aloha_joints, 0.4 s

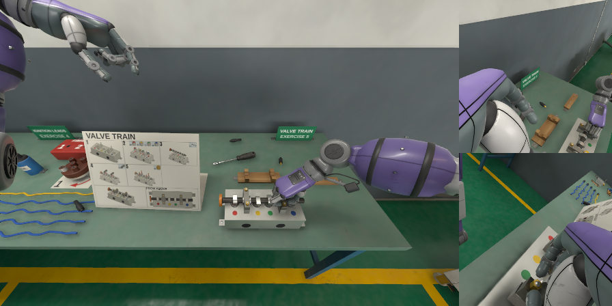R joints 90 61 -100 102 120 -55 -78, 377 -177 109, -1 5 -100, -21 98 5, 10, tips 18 30 106, 18 65 107, 6 43 74, -10 40 66. L joints 91 41 -20 73 102 -111 13, 461 224 488, -40 -49 -77, -77 64 0, 25, tips 15 -19 125, 15 -75 125, 6 -43 74, -10 -40 66. Torso joints 513. Base. Head 0 42. Camera 117 0 575, 74 0 -67, 0 -100 0
[1.581, 0.710, -0.345, 1.270, 1.786, -1.932, 0.229, 0.26, 0.015, -0.019, 0.125, 0.015, -0.075, 0.125, 0.006, -0.043, 0.074, -0.010, -0.040, 0.066, 1.577, 1.056, -1.744, 1.772, 2.101, -0.959, -1.367, 0.10, 0.018, 0.030, 0.106, 0.018, 0.065, 0.107, 0.006, 0.043, 0.074, -0.010, 0.040, 0.066, 0.513, 0.000, 0.000, 0.000, -0.001, 0.739]

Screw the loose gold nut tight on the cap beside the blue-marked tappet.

[1.581, 0.710, -0.345, 1.270, 1.786, -1.932, 0.229, 0.26, 0.015, -0.019, 0.125, 0.015, -0.075, 0.125, 0.006, -0.043, 0.075, -0.010, -0.040, 0.066, 1.579, 1.055, -1.746, 1.775, 2.096, -0.961, -1.361, 0.03, 0.018, 0.035, 0.106, 0.019, 0.060, 0.107, 0.006, 0.044, 0.074, -0.010, 0.040, 0.065, 0.513, 0.000, 0.000, 0.000, -0.002, 0.738]
